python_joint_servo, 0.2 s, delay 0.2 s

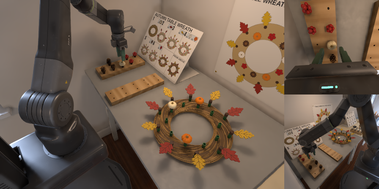R joints -39 46 76 -1 57 48, 546 284 99, 0 0 -100, -16 -99 0, 48. Torso joints 425. Base. Camera 71 -503 618, 46 58 -67, 77 -64 -3
arm.servo_j([-0.678, 0.806, 1.333, -0.020, 0.999, 0.844])
arm.gripper.move(0.048)
torso.move(0.425)
base.move(0.000, 0.000, 0.000)

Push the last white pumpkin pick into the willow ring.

arm.servo_j([-0.676, 0.849, 1.349, -0.020, 0.940, 0.843])
